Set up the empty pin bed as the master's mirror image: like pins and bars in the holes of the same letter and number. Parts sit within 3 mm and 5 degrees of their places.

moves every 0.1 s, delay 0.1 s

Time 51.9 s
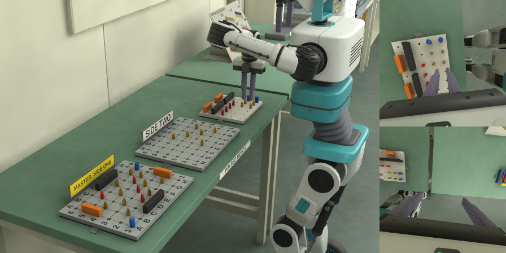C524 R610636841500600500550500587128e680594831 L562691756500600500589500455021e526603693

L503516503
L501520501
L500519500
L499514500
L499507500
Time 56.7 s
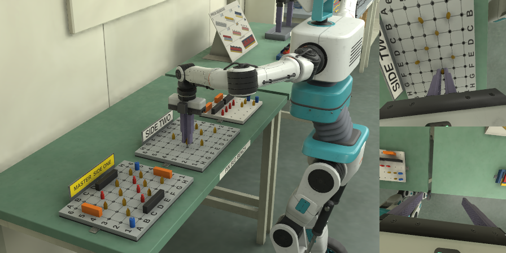C524 R610636841500600500550500587128e680594831 L496697667500600500589500455010e536616606

L500506500
L500505499
L501503499e500496501
L501502500e500497500
L501502501
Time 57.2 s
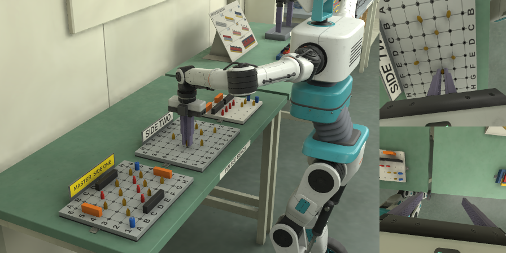C524 R610636841500600500550500587128e680594831 L496699667500600501589500455010e536615606

L500505500
L500506500
L500504500
hold
hold
L500501500500500500511
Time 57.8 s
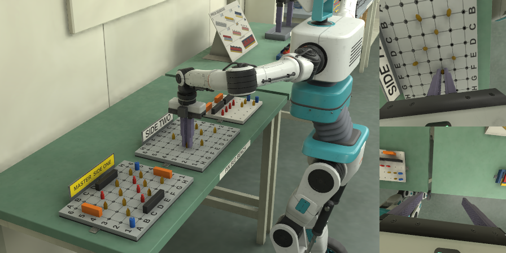C524 R610636841500600500550500587128e680594831 L496701667500600500589500455010e536616607

hold
hold
hold
hold
hold
L500493500
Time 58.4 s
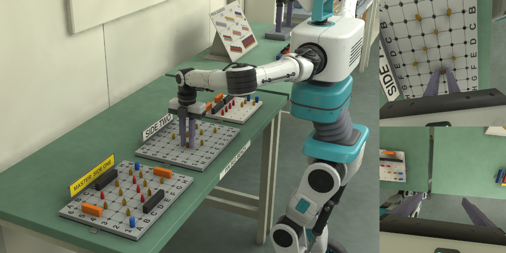C524 R610636841500600500550500587128e680594831 L496702667500600500589500455021e536616607

L500483500
L502476504
L507477512
L515483524
L523490537e486488519
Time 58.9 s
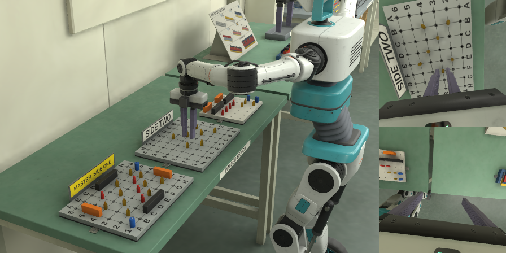C524 R610636841500600500550500587128e680594831 L498692671500600500589500455021e536614606

L528495545
L529498547
L529500547
L529500547
L530500547e482490543
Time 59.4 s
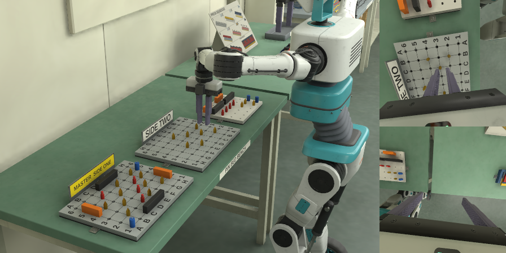C524 R610636841500600500550500587128e680594831 L513690695500600499589500455021e527608621

L530500547e485488544
L529500547
L529500547
L529500547
L529500547
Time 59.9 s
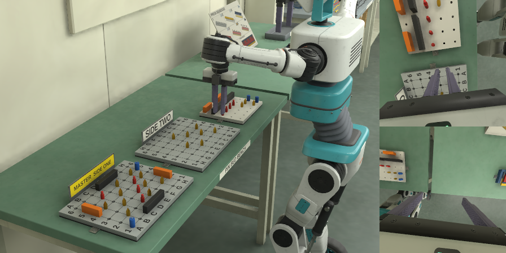C524 R610636841500600500550500587128e680594831 L529690721500600499589500455021e519604647

L529500547e501496552
L529500547e505497552
L529500547e509499552
L529500547
L528500544
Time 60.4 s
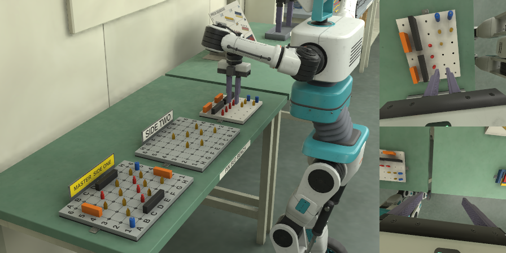C524 R610636841500600500550500587128e680594831 L545690747500600499589500455021e520602676

L525503539
L518505530
L510508518
L504513508
L500519502
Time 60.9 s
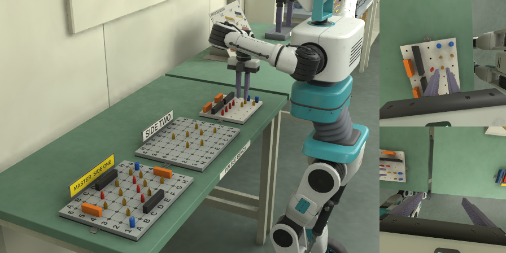C524 R610636841500600500550500587128e680594831 L555693763500600500589500455021e527605696

L500520500
L500517500
L500511500
hold
hold
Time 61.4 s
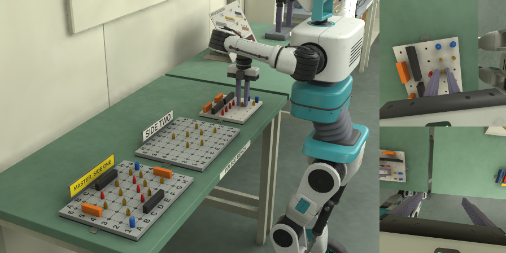C524 R610636841500600500550500587128e680594831 L555701763500600500589500455021e527610697

hold
L499500500500500500479
hold
hold
hold
hold
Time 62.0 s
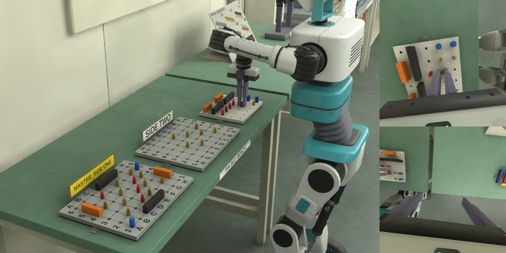C524 R610636841500600500550500587128e680594831 L555701763500600500589500455010e527610697

hold
L500494500
L500484500
L499476497
L496473492
L491476481
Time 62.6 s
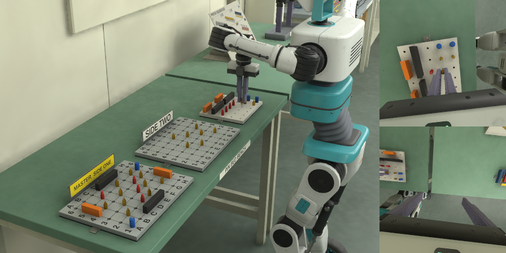C524 R610636841500600500550500587128e680594831 L555695763500600500589500455010e527607696

L483484465e487486464
L477492455e485489454
L476497452
L476500452
L476501453
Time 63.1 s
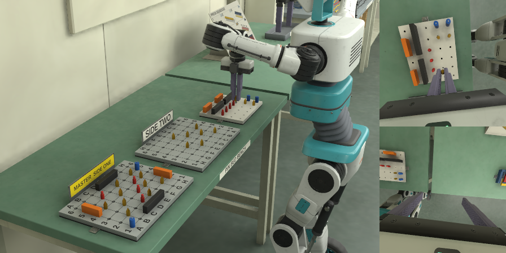C524 R610636841500600500550500587128e680594831 L544688741500600501589500455010e519601669

L476501453
L476500453
L476500453e505500449
L476500452
L476500452
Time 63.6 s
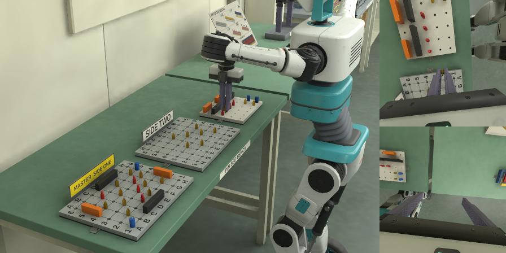C524 R610636841500600500550500587128e680594831 L532688718500600501589500455010e519602646

L476500453
L476500453
L476500453
L476500453
L476500453
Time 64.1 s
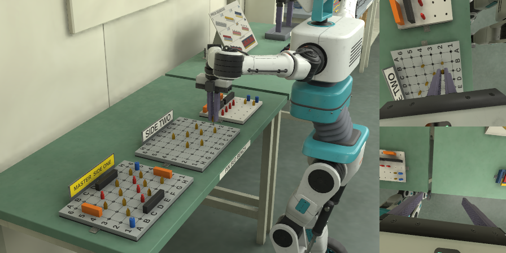C524 R610636841500600500550500587128e680594831 L519688692500600501589500455010e528608618

L476500452e525510468
L476500452
L478500455
L479501459
L482503466
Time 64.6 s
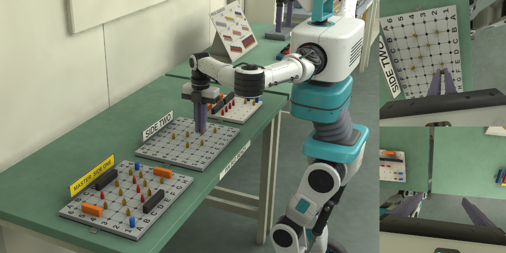C524 R610636841500600500550500587128e680594831 L507688667501600501589500455010e542616600

L487505475
L492508484
L495513491
L497517496
L499518499
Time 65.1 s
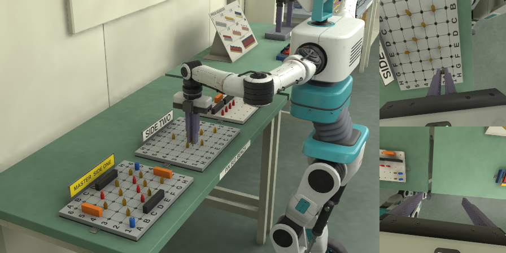C524 R610636841500600500550500587128e680594831 L500692654500600500589500455010e547619596

L500513500
L500506500
hold
hold
L500503501
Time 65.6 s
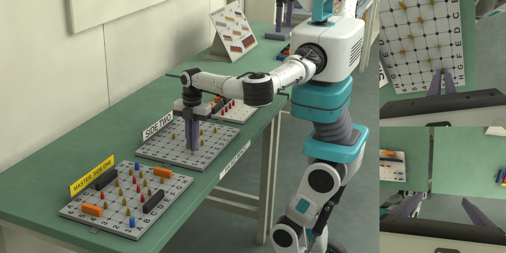C524 R610636841500600500550500587128e680594831 L500697654500600500589500455010e547620596

L500506501
L501505500
L501503499
L501503500
L501503501
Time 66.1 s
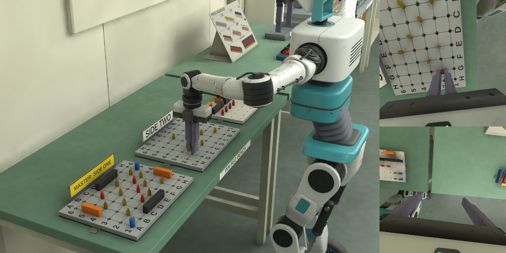C524 R610636841500600500550500587128e680594831 L500699654500600500589500455010e547620596

L500504501
L500506500
hold
L500502500
hold
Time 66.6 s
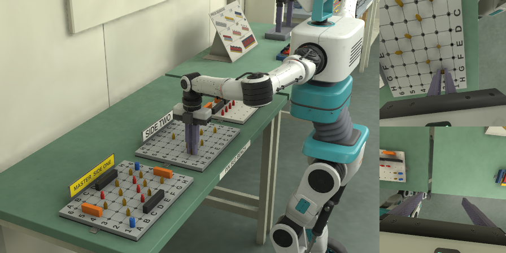C524 R610636841500600500550500587128e680594831 L500701654500600500589500455010e546620597

hold
L500501500500500500511
hold
hold
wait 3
L500493500
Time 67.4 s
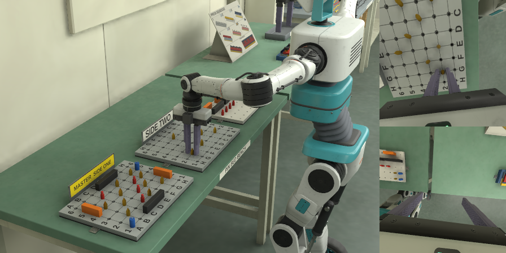C524 R610636841500600500550500587128e680594831 L500702654500600500589500455021e546620597

L500482500
L502476504
L507477512
L514483524
L521490536
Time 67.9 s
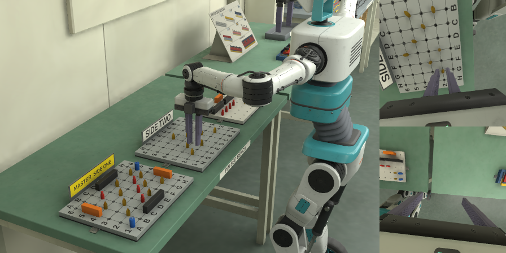C524 R610636841500600500550500587128e680594831 L502692657500600500589500455021e547619596

L527495544e480485519
L528498546
L527499546
L529501546
L528500546
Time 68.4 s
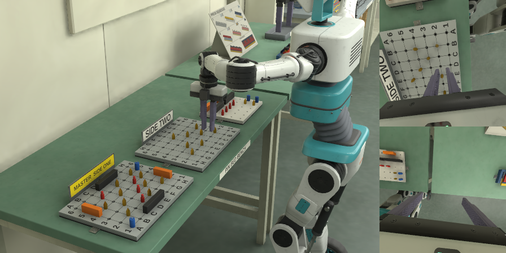C524 R610636841500600500550500587128e680594831 L516690681500600499589500455021e535612608

L527500546
L528500546e478485544
L528500546
L527500546
L527500546
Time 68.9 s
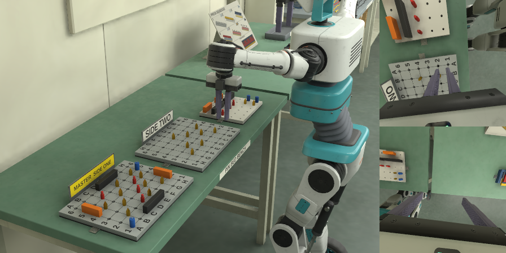C524 R610636841500600500550500587128e680594831 L532690706500600499589500455021e522605632

L528500546e491493554
L528500546e496493556
L528500546
L527500546
L527499546
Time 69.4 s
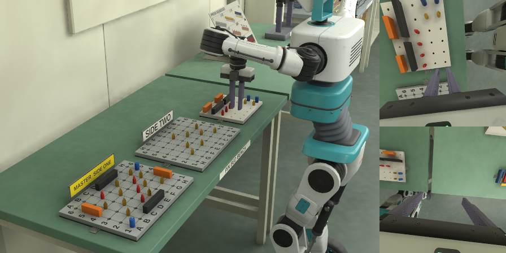C524 R610636841500600500550500587128e680594831 L547690732500600499589500455021e518602663

L528499546
L528500546
L527500546e518501546
L526501543
L523502538
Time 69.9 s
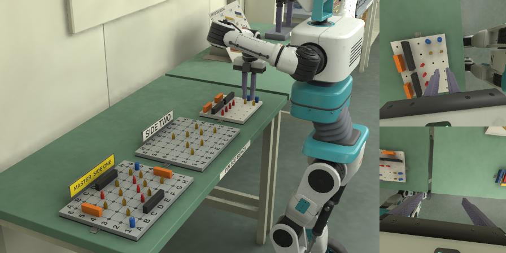C524 R610636841500600500550500587128e680594831 L562690757500600499589500455021e526603691

L517506529
L509509517
L504513507
L501518502
L500520500
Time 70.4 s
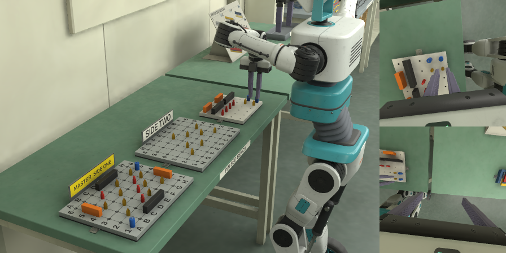C524 R610636841500600500550500587128e680594831 L569695767500600500589500455021e533606705

L499517500
L499511500
hold
hold
hold
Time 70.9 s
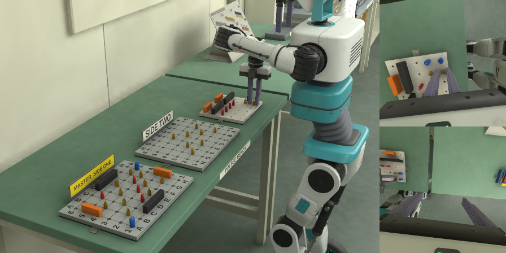C524 R610636841500600500550500587128e680594831 L569701767500600500589500455021e533611706

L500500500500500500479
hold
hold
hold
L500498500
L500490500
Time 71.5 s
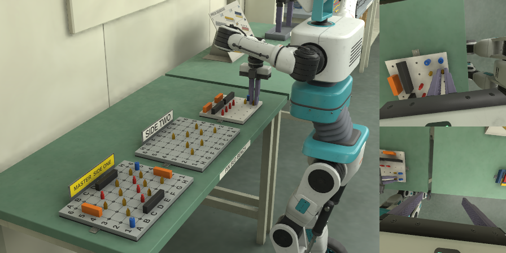C524 R610636841500600500550500587128e680594831 L569701767500600500589500455010e533610706

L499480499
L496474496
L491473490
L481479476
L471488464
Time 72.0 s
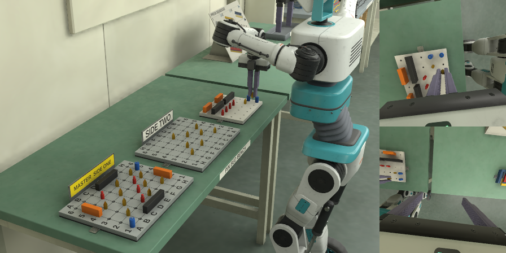C524 R610636841500600500550500587128e680594831 L566690764500600500589500455011e531605702

L466495459e479492454
L465499459
L466501459
L466501458
L466500458
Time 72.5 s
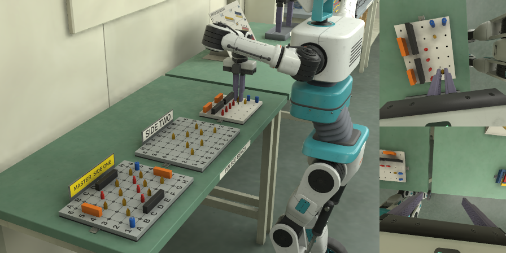C524 R610636841500600500550500587128e680594831 L547688742500600501589500455010e521602677

L466500459
L466500459e499501451
L466500458e503500453
L466500458
L466500458
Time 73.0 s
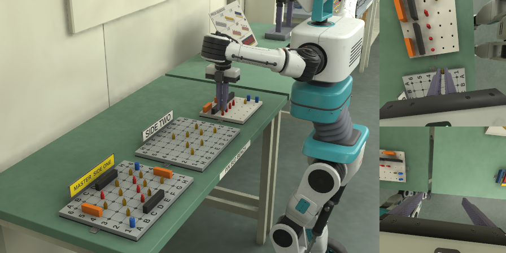C524 R610636841500600500550500587128e680595831 L529688719500600501589500455010e519603649

L466500459
L465500459
L465500459
L466500459e514505468
L466500459e514505472
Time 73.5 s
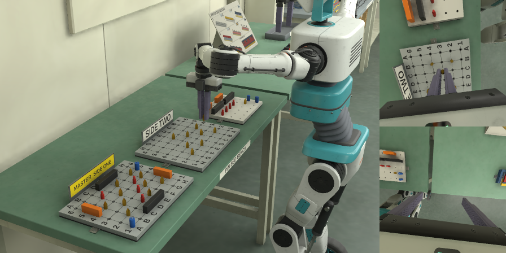C524 R610636841500600500550500587128e680595831 L510688696501600500589500455010e524608625

L466500459e514506475
L466501458e512507480
L466500459e511506483
L468500463
L472501467
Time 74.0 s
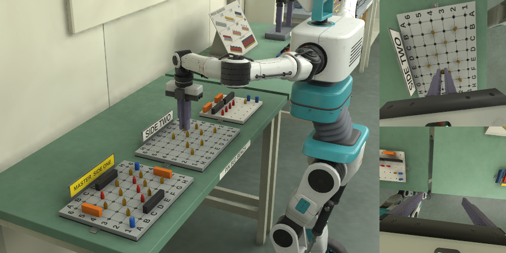C524 R610636841500600500550500587128e680594831 L491688674501600500589500455010e532611612

L478504474
L485507481
L491511489
L495515495
L498517499
